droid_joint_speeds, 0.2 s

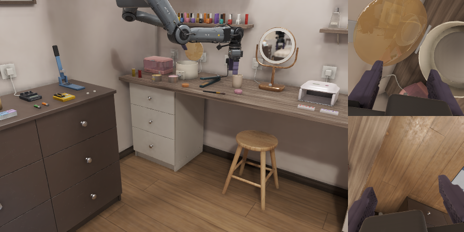R joints 27 -14 -26 62 6 -93 23, 534 16 209, 0 0 -100, 0 -100 0, 94. L joints -41 42 28 104 -9 -54 -3, 311 696 264, 34 64 -69, -24 -65 -72, 68. Torso joints 647. Base. Camera 145 -1602 578, 3 93 -37, 100 -3 0

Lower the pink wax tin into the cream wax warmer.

[0.00, 0.00, 0.00, 0.00, 0.00, 0.00, 0.00, 0.00, 0.35, -0.50, 0.24, 0.08, -0.75, -0.55, 0.36, 0.22, 0.000, 0.000, 0.000, 0.00]
